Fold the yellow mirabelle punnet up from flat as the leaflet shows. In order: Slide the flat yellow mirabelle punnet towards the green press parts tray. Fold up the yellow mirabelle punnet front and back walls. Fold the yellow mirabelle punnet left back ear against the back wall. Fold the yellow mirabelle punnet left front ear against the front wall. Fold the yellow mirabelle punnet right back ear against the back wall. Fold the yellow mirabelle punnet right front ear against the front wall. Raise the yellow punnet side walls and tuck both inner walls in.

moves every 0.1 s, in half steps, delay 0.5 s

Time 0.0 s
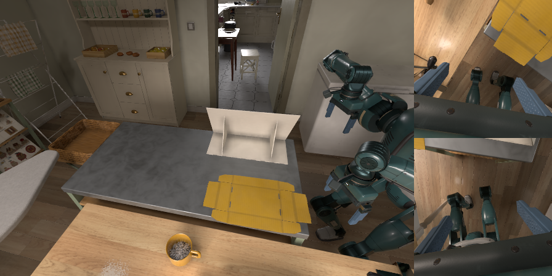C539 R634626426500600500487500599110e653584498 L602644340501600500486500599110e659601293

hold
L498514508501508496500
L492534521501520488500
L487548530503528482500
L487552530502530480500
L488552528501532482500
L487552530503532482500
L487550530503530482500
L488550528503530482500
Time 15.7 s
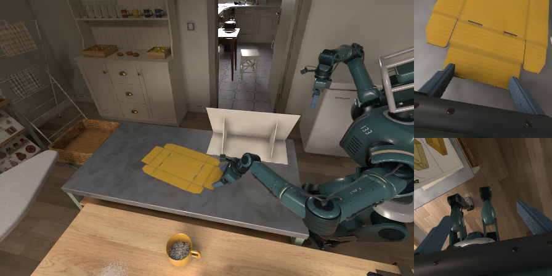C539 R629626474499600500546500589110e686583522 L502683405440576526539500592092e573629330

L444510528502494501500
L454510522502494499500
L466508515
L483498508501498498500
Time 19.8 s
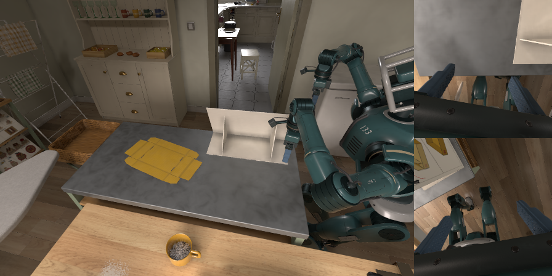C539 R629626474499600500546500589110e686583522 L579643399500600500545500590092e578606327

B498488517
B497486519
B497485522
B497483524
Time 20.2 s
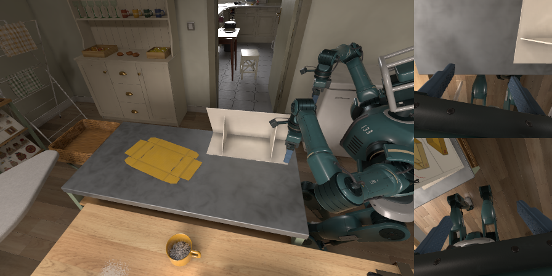C539 R629626474500600500544500590110e684583524 L580643399500600500542500591092e582606326

B496481526
B496480529
B496478531
B496477533
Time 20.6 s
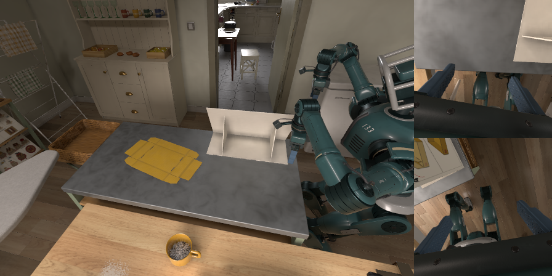C539 R628626476500600500539500592110e681583529 L584643398500600500538500593092e590606325

B495475536
B495474538
B495472539
B495471541
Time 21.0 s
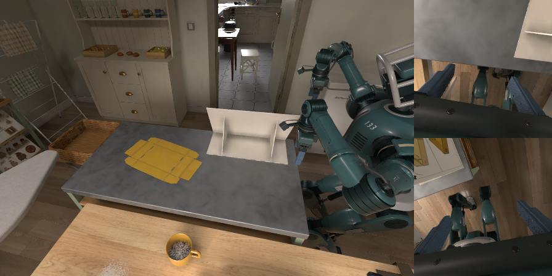C539 R628626478499600500531500595110e675583535 L590642396500600500530500596092e603606325

B495469543
B495468545
B494467547
B494467548
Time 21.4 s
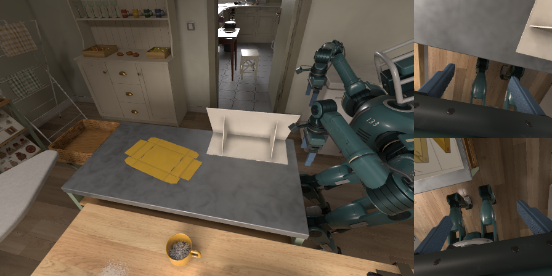C539 R626626480500600500520500598110e667583543 L598642395500600500519500598092e619606326

B494466549
B494464551
B494463552
B494462553
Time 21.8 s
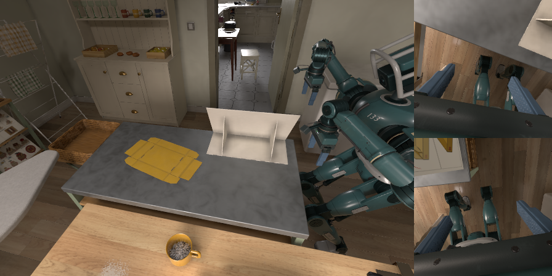C539 R624626484500600500507500600110e656583551 L608643395500600500505500600092e638606329

B493462554
B493461555
B494461556
B494460557
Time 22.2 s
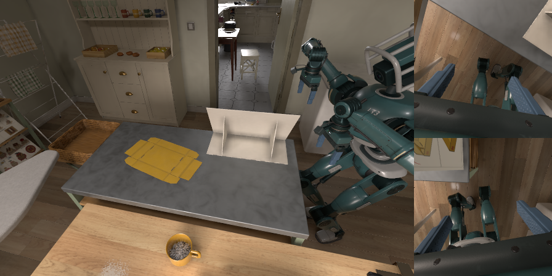C539 R622626487500600500491500600110e642583558 L619643397500600500490500600092e659606336

B493460557
B493459557
B493459557
B494459558
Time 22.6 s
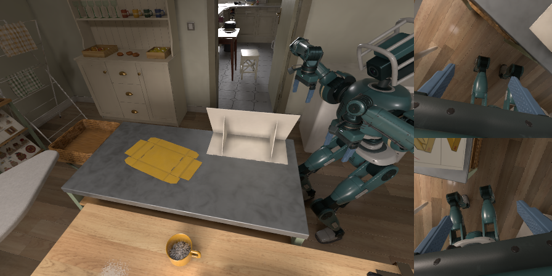C539 R618626490500600500475500597110e627583564 L630642400500600500474500596092e681606348

B494460558
B493460558
B493459558
B493459558
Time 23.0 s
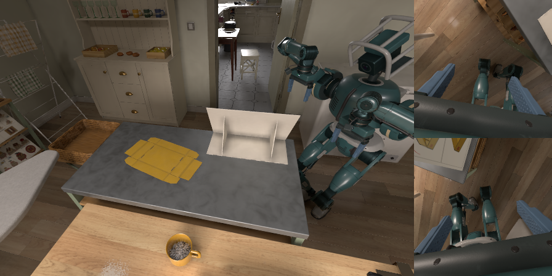C539 R614626492500600500458500591110e609583567 L642642406500600500457500590092e701606363

B494460557
B494460556
B493461555
B493462555
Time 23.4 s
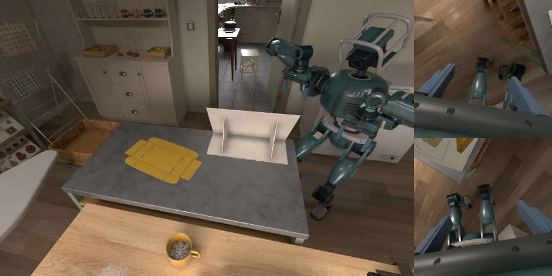C539 R610626493500600500443500582110e592583566 L652643414500600500442500581092e718606382

B494462555
B494462553
B494463552
B494464551
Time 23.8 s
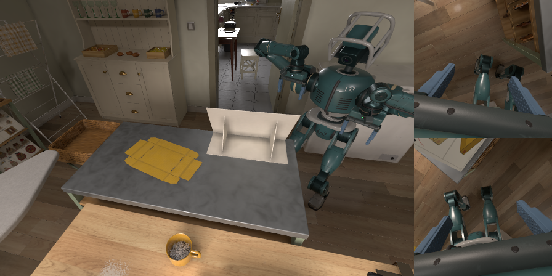C539 R605626494500600500429500571110e575583562 L660643423500600500428500570092e731606403

B494465549
B494466548
B494468546
B494469545
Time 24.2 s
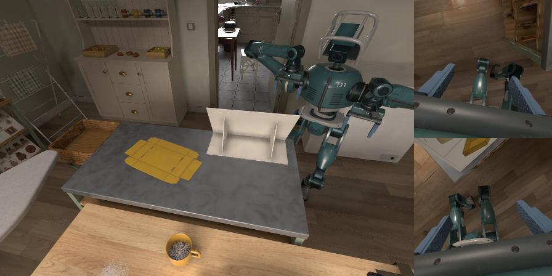C539 R601626494500600500419500558110e560583556 L667643433500600500418500557092e739606425

B495470543
B495471541
B495472539
B495474537
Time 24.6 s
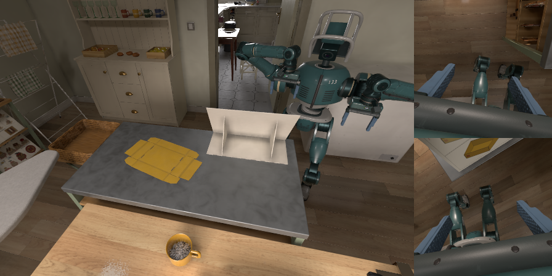C539 R597626493500600500411500545110e547583549 L671642443500600500410500544092e744606446

B495475536
B496476534
B496478531
B496480528
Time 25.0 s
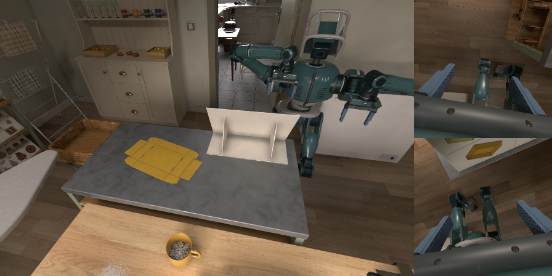C539 R593626492500600500406500533110e537583541 L674643452500600500405500532092e746606464

B496482527
B497483525
B497485522
B497486519
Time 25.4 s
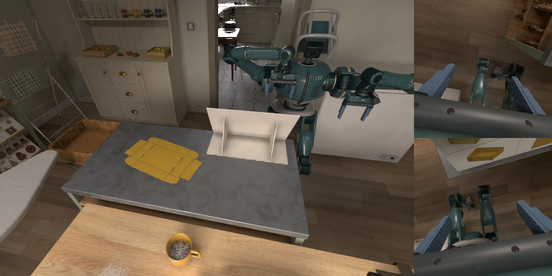C539 R591626491500600499403500523110e530583534 L675642460500600500402500522092e745606478

B498488516
B498490514
B498492512
B499494509
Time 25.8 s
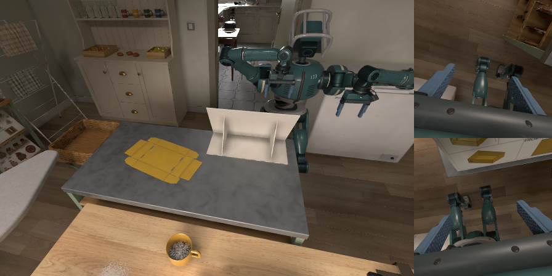C539 R589626490500600500401500515110e525583528 L676643466500600500401500514092e744606489

B499496506
B499498503
hold
hold
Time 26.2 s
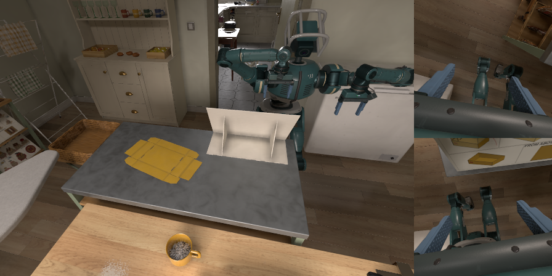C539 R588626489500600500401500510110e522583525 L676643469500600500400500509092e743606496

hold
hold
B500499500
B500497500
